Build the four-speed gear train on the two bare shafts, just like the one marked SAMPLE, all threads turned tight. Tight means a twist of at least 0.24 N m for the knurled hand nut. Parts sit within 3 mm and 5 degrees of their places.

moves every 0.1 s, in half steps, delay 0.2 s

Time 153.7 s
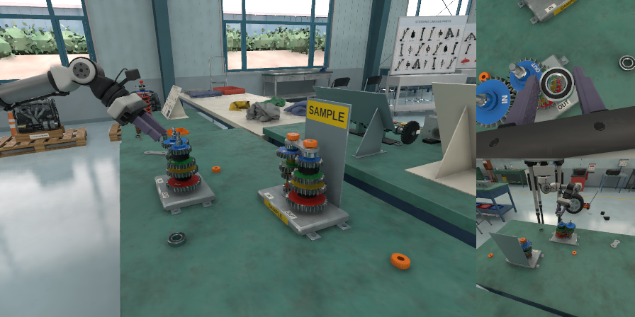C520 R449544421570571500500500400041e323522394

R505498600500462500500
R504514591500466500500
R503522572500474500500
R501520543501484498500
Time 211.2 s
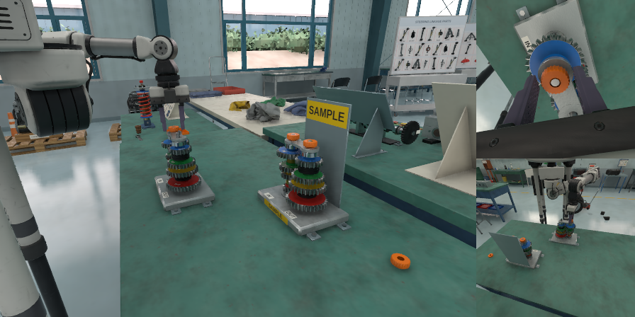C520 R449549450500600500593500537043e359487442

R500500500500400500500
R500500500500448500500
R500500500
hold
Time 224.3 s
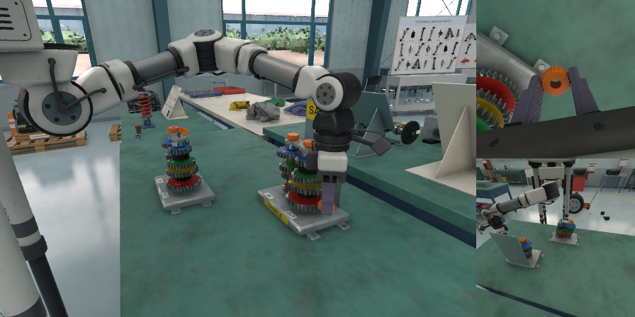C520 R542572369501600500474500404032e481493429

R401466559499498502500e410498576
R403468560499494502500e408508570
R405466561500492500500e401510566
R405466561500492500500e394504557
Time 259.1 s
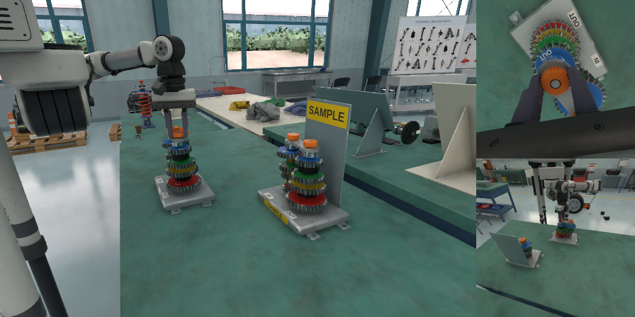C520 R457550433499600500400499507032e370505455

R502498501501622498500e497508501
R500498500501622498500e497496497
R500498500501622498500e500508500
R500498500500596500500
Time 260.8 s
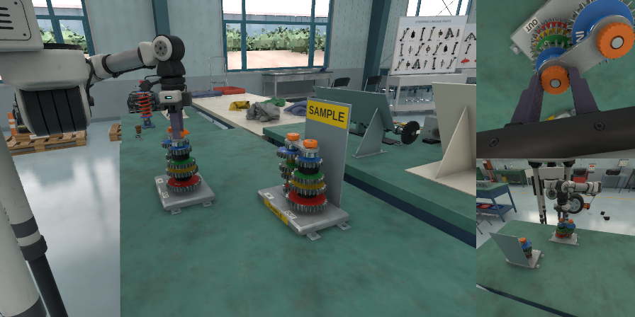C520 R457550433500600500503500600032e370508455

R499500502500528500500
R499500502500524500500
hold
hold
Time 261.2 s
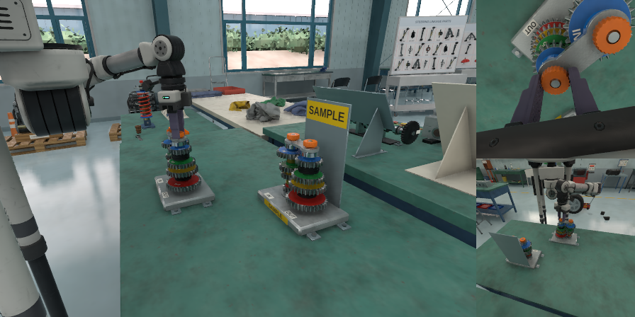C520 R457550433500600500515500599032e371510455

hold
R499500502502502501538
hold
hold
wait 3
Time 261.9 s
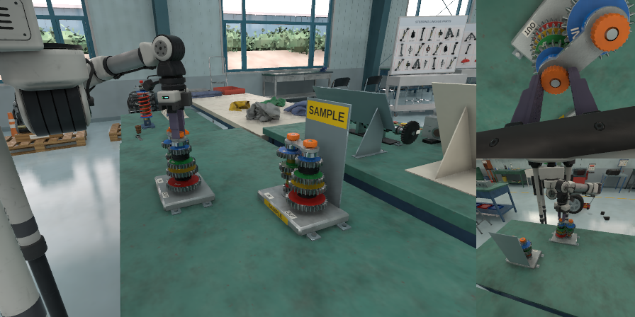C520 R457550433500600500517500599035e371510456

hold
hold
R500490500
R500470500
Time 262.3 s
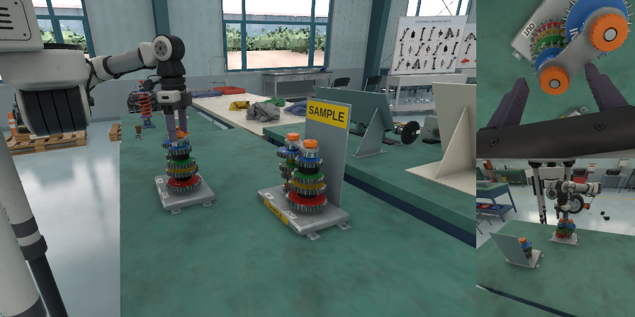C520 R457550433500600500517500599070e371510456

R500448500
R498428499
R498416499
R500412500
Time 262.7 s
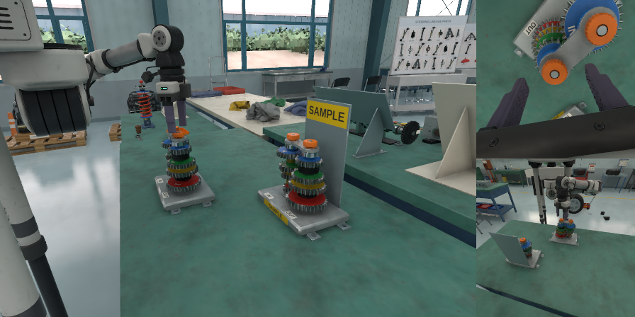C520 R457542433500600500517500598070e372507456

R500424500e508454495
R500442500
R500464500
R500484500
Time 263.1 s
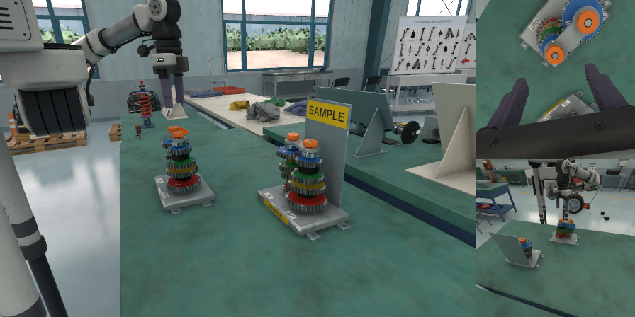C520 R457526433500600500517499599070e374498455

hold
R500500500
hold
hold
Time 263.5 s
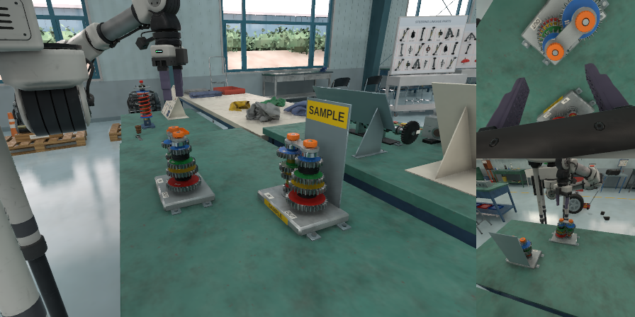C520 R457522433500600500517500599070e374495455

hold
hold
hold
hold
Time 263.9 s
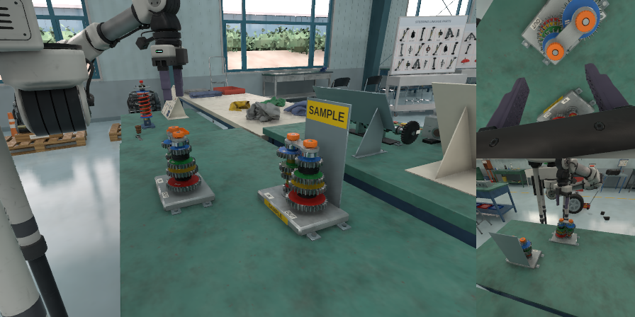C520 R457522433500600500517500599070e374495455

hold
hold
hold
hold
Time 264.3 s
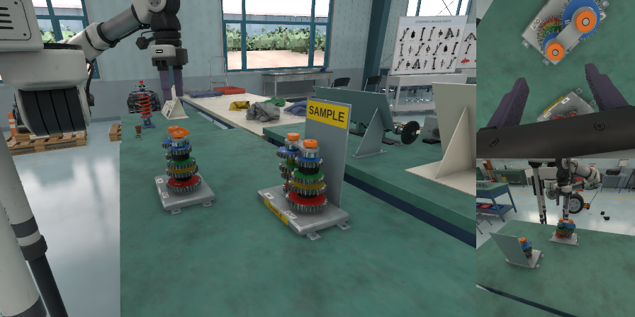C520 R457522433500600500517500599070e374495455

done
